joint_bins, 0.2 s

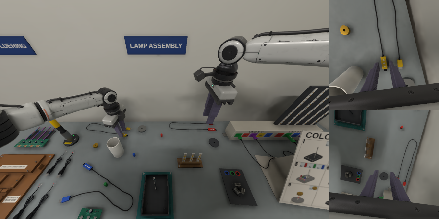R joints 117 36 -114 94 111 -82 140, 485 -186 226, 0 0 -100, 100 4 0, 36. L joints 81 36 -96 73 87 -76 -64, 551 248 33, 0 0 -100, 98 -19 0, 30. Torso joints 383. Base. Head 0 41. Camera 154 0 560, 75 0 -66, 0 -100 0

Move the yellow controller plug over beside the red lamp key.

128 128 128 128 128 128 128 71 122 125 127 123 125 133 126 59 128 128 128 128 128 128
